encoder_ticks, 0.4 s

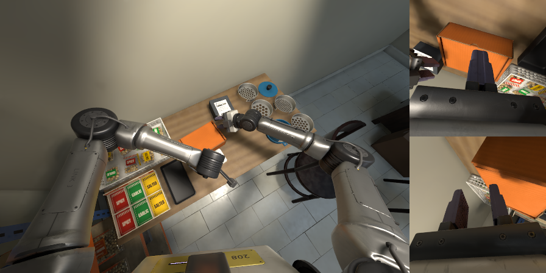R joints 50 41 -77 94 72 -31 -70, 546 -109 141, 35 66 -67, -78 -19 -60, 34. L joints 76 11 -107 121 -129 79 -36, 338 -54 198, 23 -15 -96, -43 87 -24, 0. Torso joints 473. Base. Head -5 69. Camera 216 -5 796, 36 -3 -93, -8 -100 0
2613,2517,1169,3122,2864,1698,1252,34,2909,2172,828,3420,583,2944,1637,0,473,0,0,2048,1995,2828

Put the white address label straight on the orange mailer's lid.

2466,2534,1301,3180,2457,1743,1474,34,2909,2172,828,3420,583,2944,1637,0,473,0,0,2048,1995,2828
